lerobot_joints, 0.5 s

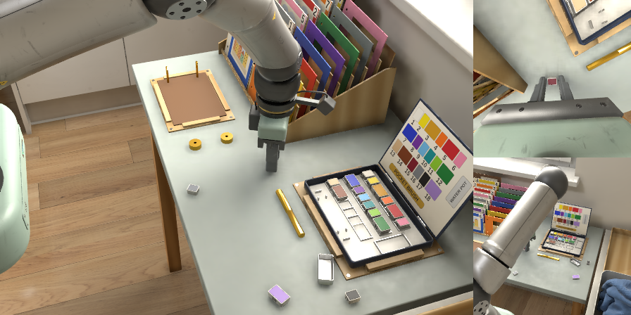R joints 21 61 41 99 -57 43 -103, 566 76 17, 0 0 -100, -46 -89 0, 25. Torso joints 541. Base. Camera 265 -644 726, 23 71 -67, 95 -30 0
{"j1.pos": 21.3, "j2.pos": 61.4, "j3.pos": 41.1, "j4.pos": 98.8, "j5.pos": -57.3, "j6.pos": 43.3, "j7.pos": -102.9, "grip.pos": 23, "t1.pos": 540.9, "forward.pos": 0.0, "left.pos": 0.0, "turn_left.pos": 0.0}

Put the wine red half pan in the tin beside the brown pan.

{"j1.pos": 21.9, "j2.pos": 59.9, "j3.pos": 41.8, "j4.pos": 99.2, "j5.pos": -55.9, "j6.pos": 44.1, "j7.pos": -102.4, "grip.pos": 15, "t1.pos": 540.9, "forward.pos": -0.2, "left.pos": 0.0, "turn_left.pos": 0.0}
